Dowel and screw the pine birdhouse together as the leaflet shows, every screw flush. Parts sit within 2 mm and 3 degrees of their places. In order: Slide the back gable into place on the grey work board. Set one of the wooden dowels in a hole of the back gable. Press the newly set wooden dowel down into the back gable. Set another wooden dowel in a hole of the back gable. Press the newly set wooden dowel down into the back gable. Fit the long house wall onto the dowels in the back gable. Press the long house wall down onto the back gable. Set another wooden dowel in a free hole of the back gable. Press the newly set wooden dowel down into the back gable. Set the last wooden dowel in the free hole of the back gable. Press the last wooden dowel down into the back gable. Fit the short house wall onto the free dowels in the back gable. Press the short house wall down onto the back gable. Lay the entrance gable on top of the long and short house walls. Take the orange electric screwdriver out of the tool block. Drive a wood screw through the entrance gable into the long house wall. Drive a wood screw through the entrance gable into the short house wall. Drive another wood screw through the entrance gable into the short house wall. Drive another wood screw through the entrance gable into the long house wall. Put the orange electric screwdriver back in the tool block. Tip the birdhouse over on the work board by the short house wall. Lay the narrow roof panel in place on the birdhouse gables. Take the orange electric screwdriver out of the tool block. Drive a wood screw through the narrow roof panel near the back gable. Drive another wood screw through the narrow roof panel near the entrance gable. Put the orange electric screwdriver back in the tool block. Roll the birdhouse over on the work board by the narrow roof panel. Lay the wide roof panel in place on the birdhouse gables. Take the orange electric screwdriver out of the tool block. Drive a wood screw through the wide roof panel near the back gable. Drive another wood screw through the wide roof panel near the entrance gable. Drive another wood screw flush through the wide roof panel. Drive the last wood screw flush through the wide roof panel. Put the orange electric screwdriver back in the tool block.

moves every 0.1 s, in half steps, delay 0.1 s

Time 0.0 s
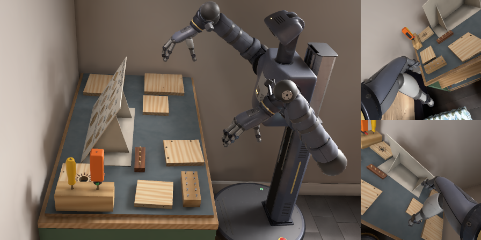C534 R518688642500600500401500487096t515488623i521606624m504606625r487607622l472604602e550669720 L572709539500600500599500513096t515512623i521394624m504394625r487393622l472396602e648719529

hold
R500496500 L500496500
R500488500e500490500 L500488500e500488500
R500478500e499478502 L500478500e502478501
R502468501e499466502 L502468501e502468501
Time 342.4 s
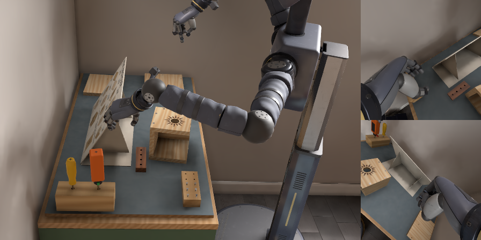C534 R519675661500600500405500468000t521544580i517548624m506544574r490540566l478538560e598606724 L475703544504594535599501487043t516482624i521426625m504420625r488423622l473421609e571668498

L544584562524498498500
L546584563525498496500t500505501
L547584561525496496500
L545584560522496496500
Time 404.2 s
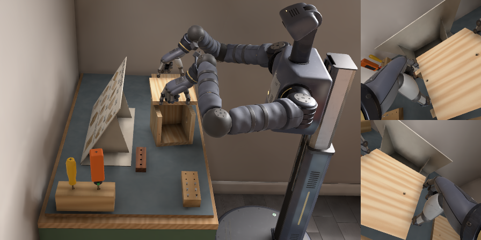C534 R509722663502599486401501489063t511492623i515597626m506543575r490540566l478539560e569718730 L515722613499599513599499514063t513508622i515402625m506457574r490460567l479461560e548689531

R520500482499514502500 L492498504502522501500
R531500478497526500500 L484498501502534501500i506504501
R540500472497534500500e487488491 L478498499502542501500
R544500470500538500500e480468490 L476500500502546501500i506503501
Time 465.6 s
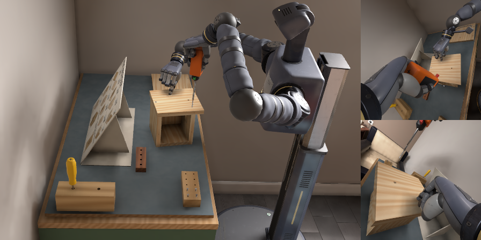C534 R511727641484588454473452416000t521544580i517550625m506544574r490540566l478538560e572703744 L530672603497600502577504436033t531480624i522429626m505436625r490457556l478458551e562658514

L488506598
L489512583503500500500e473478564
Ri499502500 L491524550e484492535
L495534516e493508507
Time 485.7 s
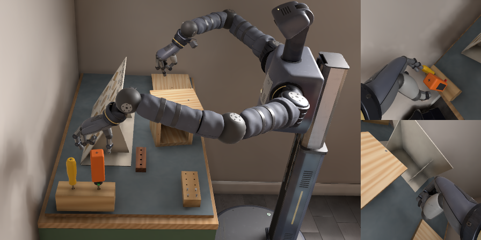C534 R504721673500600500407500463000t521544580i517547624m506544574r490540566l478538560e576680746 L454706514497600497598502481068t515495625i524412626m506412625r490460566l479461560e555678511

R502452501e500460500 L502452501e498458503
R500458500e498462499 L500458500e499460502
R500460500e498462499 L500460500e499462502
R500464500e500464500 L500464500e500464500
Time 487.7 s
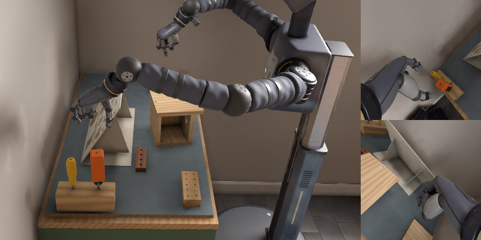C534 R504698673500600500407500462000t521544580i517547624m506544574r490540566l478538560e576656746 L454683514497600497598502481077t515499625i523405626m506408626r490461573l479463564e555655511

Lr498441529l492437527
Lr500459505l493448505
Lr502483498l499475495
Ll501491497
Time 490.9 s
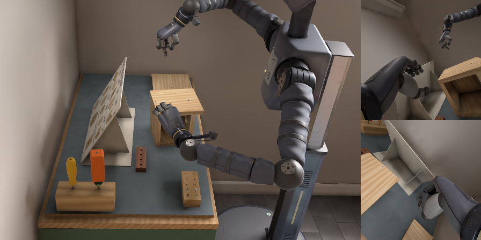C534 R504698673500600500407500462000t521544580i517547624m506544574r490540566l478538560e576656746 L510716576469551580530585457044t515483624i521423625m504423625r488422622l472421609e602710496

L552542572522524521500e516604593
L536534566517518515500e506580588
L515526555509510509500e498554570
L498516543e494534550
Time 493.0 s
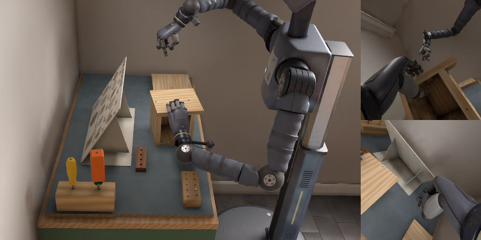C534 R504698673500600500407500462000t521544580i517547624m506544574r490540566l478538560e576656746 L519731610479531593507595470044t515483624i521423625m504423625r488422622l472421609e601742530

hold
L501500498
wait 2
Lt500499500i500501500r500501500
Lt500495500i500505500m500505500r500505500l500504500
hold
Lt500495500i500505500r500505500l500504500
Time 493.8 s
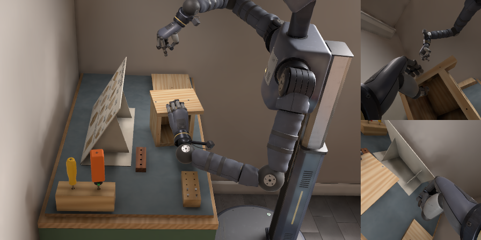C534 R504698673500600500407500462000t521544580i517547624m506544574r490540566l478538560e576656746 L519731609479531593507595470037t515479624i521427625m504427625r488426622l472424609e601742530

Lt500496500i500505500m500505500r500505500l500504500
Lt500496500i500505500r500505500l500504500
Lt500496500i500505500m500505500r500505500l500504500
Lt500496500i500505500m500505500r500505500l500505500
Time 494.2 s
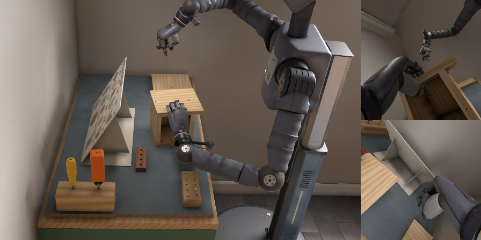C534 R504698673500600500407500462000t521544580i517547624m506544574r490540566l478538560e576656746 L519731609479531593507595470028t515475624i521432625m504431625r488431622l472428609e601742530

Lt500496500i500505500m500505500r500505500l500505500
L500500500t500495500i500505500m500505500r500506500l500505500
Lt500495500i500501500m500505500r500506500l500506500
Lt500495500m500499500r500506500l500506500
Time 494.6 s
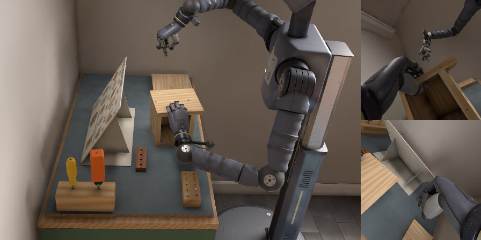C534 R504698673500600500407500462000t521544580i517547624m506544574r490540566l478538560e576656746 L519731609479531593507595470019t515470625i521436626m504436625r488437622l472433609e601742530

Lt500495500m500499500r500500499l500506500
Lt500495498i500506499m500502499r500502499l500505500
Lt501487495i500510497m500505498r500504498
Lt502481492i499514495m500508497r500504499
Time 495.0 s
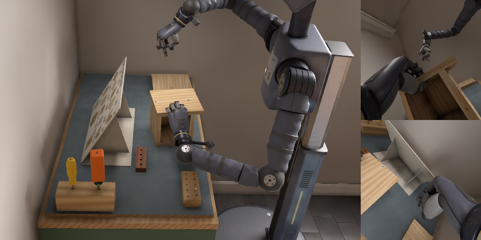C534 R504698673500600500407500462000t521544580i517547624m506544574r490540566l478538560e576656746 L519731609479531593507595470016t515468625i521436626m504436625r488438622l472440609e601742530

Lt502480493m500507498
Li499512496r500504499
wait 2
L499502477498504499500
L498502454498506499500e494484474
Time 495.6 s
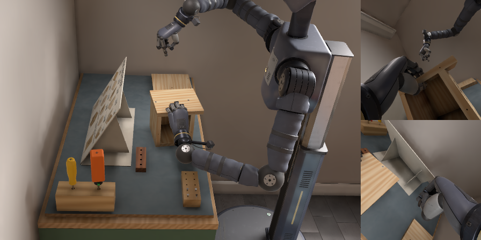C534 R504698673500600500407500462000t521544580i517547624m506544574r490540566l478538560e576656746 L519731609479531593506595470014t515467624i521438625m504437625r487438622l472441609e601742530

L497502439501506498500e496480468
R501500496 L496502430501508498500
L496500428498508499500
L496500430498508499500e495488484
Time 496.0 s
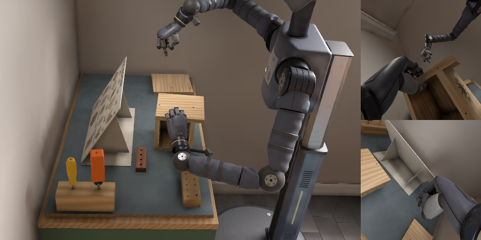C534 R504698673500600500407500463000t521544580i517547624m506544574r490540566l478538560e576656746 L519731597485530594505595470014t515467624i521438625m504437626r487438622l472441609e600738525

L495500435498508499500e495496494
L497502436498506499500e491492489
L497502436498508499500e490484480
L497498439498508499500e486486485
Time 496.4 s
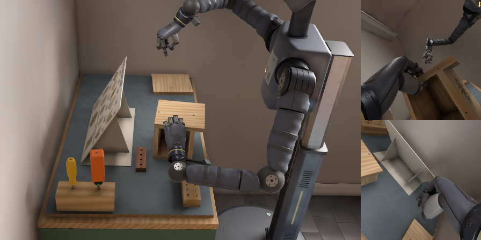C534 R504698674500600500407500462000t521544580i517547624m506544574r490540566l478538560e576656746 L519731583490531595503595470014t515467624i521438625m504437626r487439622l472441609e598736522

L496488465491506499500e490492493
L496474499481504499500e491488486
L497460535472502497500
L498454558467500498500i500509497m501504498
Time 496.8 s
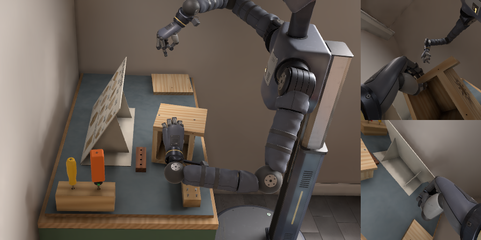C534 R503698673500600500407500462000t521544580i517547624m506544574r490540566l478538560e576656746 L518728578494539592503592461015t515469625i521440625m504439625r487440622l472441609e596734520

L497454569467500498500
L494462573465500497500
L493472574465498497500
L492480576467498498500
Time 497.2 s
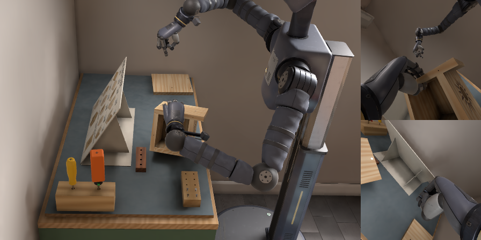C534 R504697673500600500407500462000t521544580i517547624m506544574r490540566l478538560e576656746 L518720593496562578503578438014t514469624i521440625m505438625r487438622l472441609e590728515

L493490579467498498500
L491498580468498497500t503479492r501506498e436468510
L490508579466498495500
L488516578465498497500
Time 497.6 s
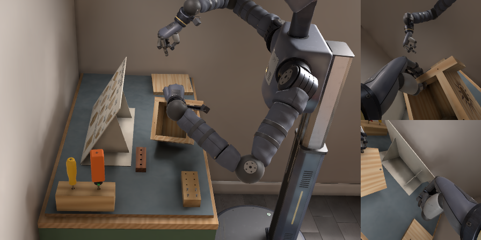C534 R504697673500600500407500462000t521544580i517547624m506544574r490540566l478538560e576656746 L517717610496579561504561421014t515467624i521439625m505437625r487437622l472441610e577721515

L488526575466498495500
L488532571466498495500t502482494i499511497m500507498l500501499
L487536555469498495500
L488538541475498494500
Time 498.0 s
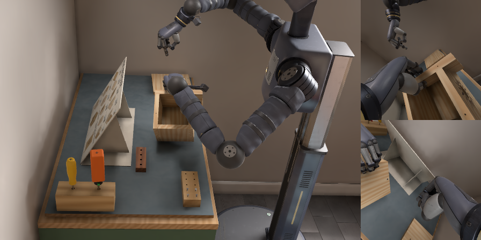C534 R505697674499600500407500463000t521544580i517547624m506544574r490540566l478538560e576656746 L516719626496591540504540409013t516465623i521437626m505436625r488437622l473441609e561715525

L489538529479498495500t500485494i499514495
L491532526482498494500
L499520529484500495500
L502514531484500498500
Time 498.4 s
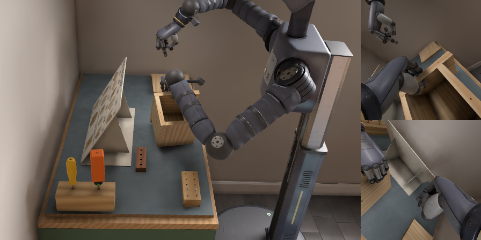C534 R503698673500600500407500462000t521544580i517547624m506544574r490540566l478538560e576656746 L514725633498597526506526404012t518465623i521437626m504439625r488441621l472442609e554713533

L504516532484502498500
L501516530486502499500t499483494m500504498r500502500
L498510516491500499500
L500502503
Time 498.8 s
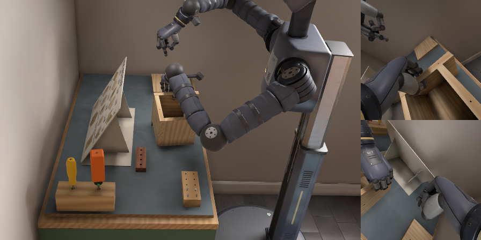C534 R504698673500600500407500462000t521544580i517547624m506544574r490540566l478538560e576656746 L514729639499599515506515401012t517467624i521438625m504440625r488442621l472442609e549711541

L503502500500500500500
hold
L500498500
Lt498482494r500503499
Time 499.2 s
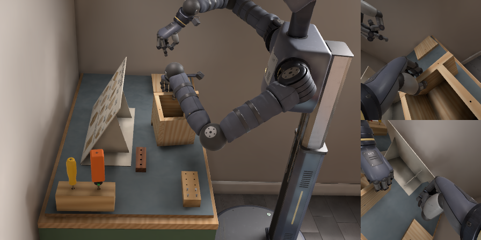C534 R504698673500600500407500462000t521544580i517547624m506544574r490540566l478538560e576656746 L514729639499599515506515401012t517467624i521438625m504439625r488442621l472442609e548711542

hold
hold
L500498500
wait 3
Li500511497m500503499
L500500500t499491498i500505499m500501500r500501500
Lt500501500i500500499m500499500r500499500
Lt500502500i500499500m500498500r500498500l500498500
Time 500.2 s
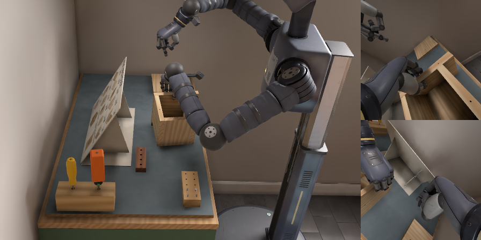C534 R504698673500600500407500463000t521544580i517547624m506544574r490540566l478538560e576656746 L514729639499599515506515401013t517467624i521438626m504439625r487442622l472442609e548711542

Lt500503500i500497500m500497500r500497500l500497500
Lt500503500i500496500m500496500r500496500l500495500
Lt499509500i500491500m500491500r500488500l500487500
Lt499514500i500488500m500487500r500487500l499485501
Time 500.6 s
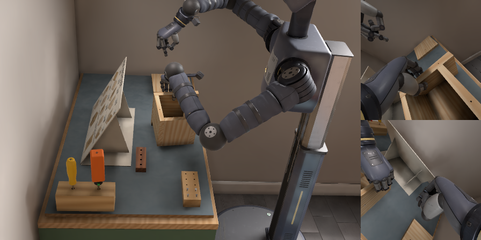C534 R504698673500600500407500462000t521544580i517547624m506544574r490540566l478538560e576656746 L514729639499599515506515401021t517471624i521434625m504435625r487438622l472438609e548711542

Lt499512500i500490500m500489500r500486500l499486501
Lm500493500r500491500l500490500
hold
hold
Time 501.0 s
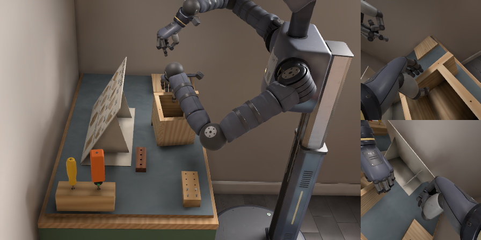C534 R504698673500600500407500462000t521544580i517547624m506544574r490540566l478538560e576656746 L514729639499599515506515401045t515483624i521423625m504423625r487423622l472421609e548711542

hold
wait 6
L501492498
L501478496
L501464496
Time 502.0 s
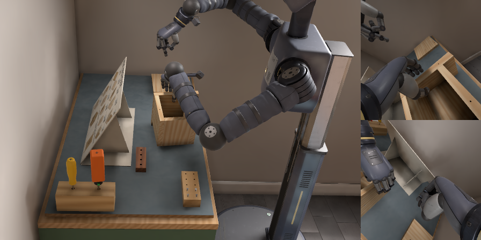C534 R504698673500600500407500462000t521544580i517547624m506544574r490540566l478538560e576656746 L514728639499599515506515401046t515484624i521423625m504423625r487422622l472420609e548710542

L500454493
L500454493
L500460493
L501474496
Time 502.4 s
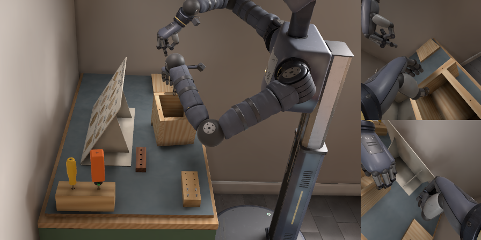C534 R504698673500600500407500462000t521544580i517547624m506544574r490540566l478538560e576656746 L514718638499599515506515401046t515484624i521423625m504423625r487422622l472420609e546706542

hold
hold
hold
B495500497
B482500490
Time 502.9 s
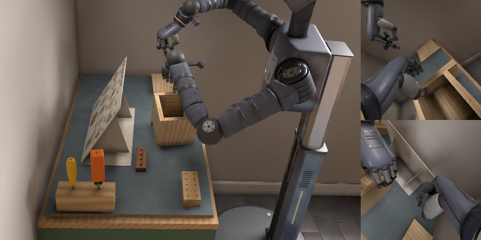C534 R504698673500600500407500462000t521544580i517547624m506544574r490540566l478538560e576656746 L514716637499599515506515401046t515484624i521423625m504423625r487422622l472420609e545705542

B466501481
B456501475
L522490504 B455501475
R517492500 B461501478
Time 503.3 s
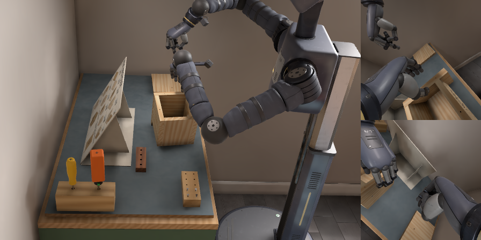C534 R517699679501600500406501467000t521544580i517548624m506544574r490540566l478538560e595656748 L526717643501599515501515401046t515484624i521423625m504423625r487422622l472420609e554705545

L497500498 B474500485
L481510496
hold
hold
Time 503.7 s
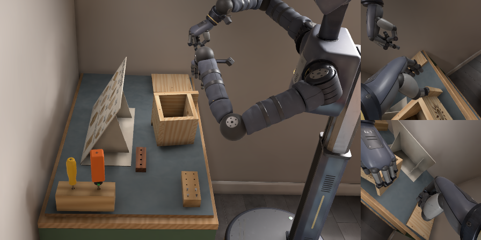C534 R536697683499600500404499472000t521544580i517547624m506544574r490540566l478538560e613656749 L543715647500599515496515401046t516484624i521423625m504423625r487422622l472420609e563705548

hold
hold
hold
hold
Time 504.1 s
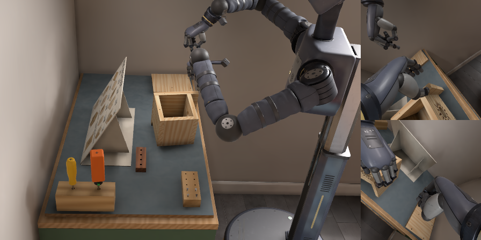C534 R534698683500600500404500471000t521544580i517547624m506544574r490540566l478538560e612656749 L541716646501599515497515401046t516484624i521423625m504423625r487422622l472420609e562705548

hold
hold
hold
Rt504514506i503512503m500494504r500495506l501497506
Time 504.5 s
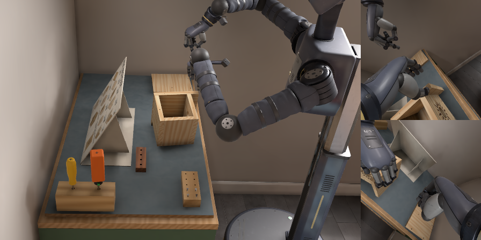C534 R533698683500600500404500472000t521544580i517547624m506544574r490540566l478538560e612656749 L540716646501599515497515401046t516484624i521423625m504423625r487422622l472420609e562705548

Rt513522508m500499509r500500511l500501510
Rt512522506i502512502m499507515r499504515l498503513
Rt510524497i501513501m499509516r498507516l497505513
Rt506522493i500513500m499511515r499509515l497507513
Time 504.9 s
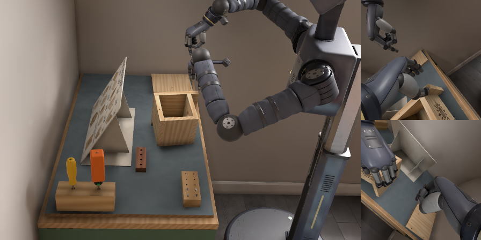C534 R534698683500600500404500472000t531561589i520563628m506543583r490539576l478538569e612656749 L541716646501599515497515401046t516484624i521423625m504423625r487422622l472420609e562705548

Rt505516494i501514500m500513514r499511514l498509512
Rt504510498i501516499m500515513r499513514l499508510
Rt503504501i501517498m500517512r499515512l501506508
Rt502502501i501515498m499518510r500517511l501504507
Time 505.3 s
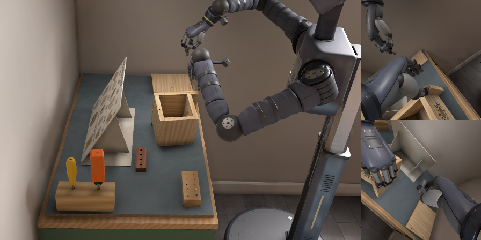C534 R534698683500600500404500472000t538581584i520578628m505558602r488552595l474547585e612656749 L541716646501599515497515401046t516484624i521423625m504423625r487422622l472420609e562705548

Rt504500499m499515508r500516509l501503506
Rt510502493m499511507r500512507l502503506
Rt512505488m500508506r500508506l502503506
Rt510505488m500506506r500507506l502504505
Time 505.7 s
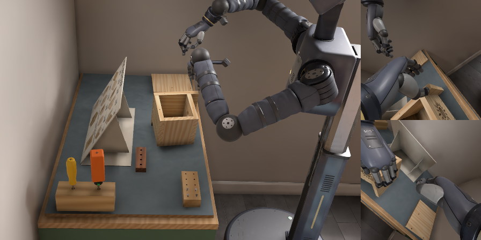C534 R533698683500600500404500472000t544584583i521593626m504578614r488571608l473552594e612656749 L541716646501599515497515401046t516484624i521423625m504423625r487422622l472420609e562705548

Rm500507505r500506505l502505505
R497508508502506501500m500507505r500507505l502505505
R492522521502516504500m500507504r500507504l502505505
R487538538504528508500m500507504r500507504l502506504
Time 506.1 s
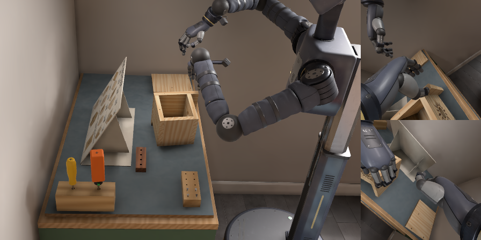C534 R533698684499600501404500473000t553589572i521593626m504586622r488579615l473558601e612656749 L541716646501599515497515401046t516484624i521423625m504423625r487422622l472420609e562705548

R482552552506538509500r500507504l501507504
R478562561507544510500r500507503l501507503
R475566566508548513500r500507502l500507503
R474568567508550513500r500505501l500506502
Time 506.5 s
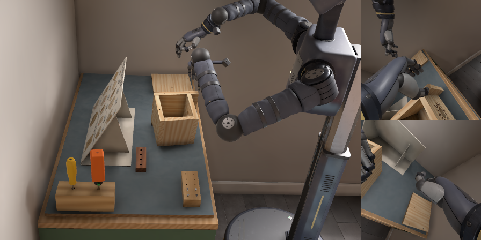C534 R529709695494600506400494500000t553589571i521593626m504593625r488589620l474566607e614661750 L541716646501599515497515401046t516484624i521423625m504423625r487422622l472420609e562705548

R474568567509552511500l500506502e480524490
R475568566511552513500l499506502e474526488
R474568567509550514500l499506501e473534483
R474570567508550513500l499507501e466536478
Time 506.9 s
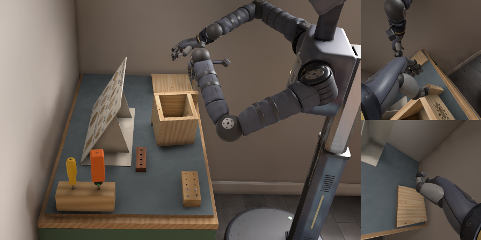C534 R523724710489598515409483537000t554589571i521593626m504593626r488594621l473574609e610667749 L541716646501599515497515401046t516484624i521423625m504423625r487422622l472420609e562705548

R474570567508552513500l499507500e463536476
R472570566508552513500l499507500
R472568566509550511500l499507499
R472568566509550511500l499506499
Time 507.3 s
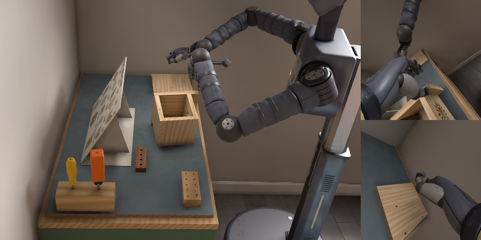C534 R517740726487596526432472568000t554589571i521593626m504593626r488594621l472583610e602676744 L541716646501599515497515401046t516484624i521423625m504423625r487422622l472420609e562706548

R474570567511552513500
R476566564509550511500e453550439
R474562560506546512500e453548432
R477554552507540510500
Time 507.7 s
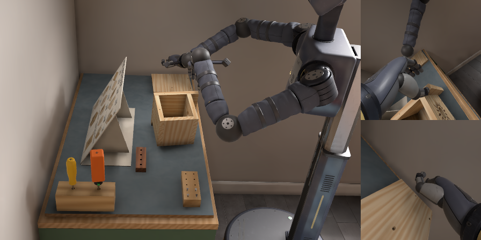C534 R511755741491593537465463586000t554589571i521593626m504593626r488594621l471589609e592687733 L541716646501599515497515401046t516484624i521423625m504423625r487422622l472420609e562705548

R483544540507530507500
R490526525504518505500
R496510509500508503500
hold
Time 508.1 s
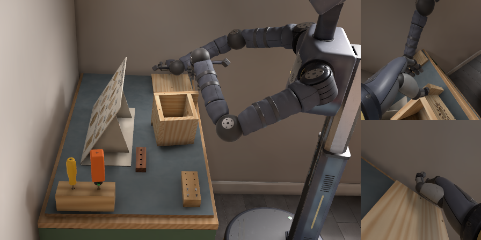C534 R508764751495590542488457590000t554589571i521593626m504593626r488594621l471589609e585695719 L541716646501599515497515401046t516484624i521423625m504423625r487422622l472420609e562705548

hold
hold
hold
hold
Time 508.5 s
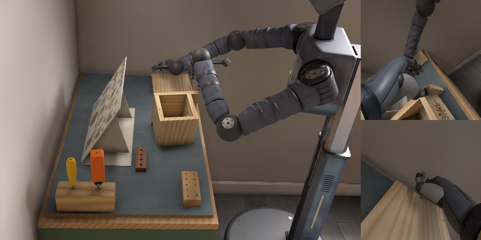C534 R507764751495591542489458590000t554589571i521593626m504593626r488594621l471589609e585696719 L541716646501599515497515401046t516484624i521423625m504423625r487422622l472420609e562705548

hold
R501498498
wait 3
R500518500
R500534500
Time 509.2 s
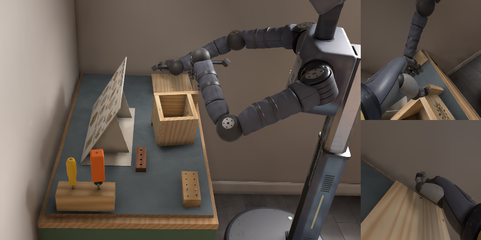C534 R508764751495591542489458590000t554589571i521593626m504593626r488594621l471589609e585696719 L541716646501599515497515401046t516484624i521423625m504423625r487422622l472420609e562705548

R501536491
R502528480
R505514459
R508504441
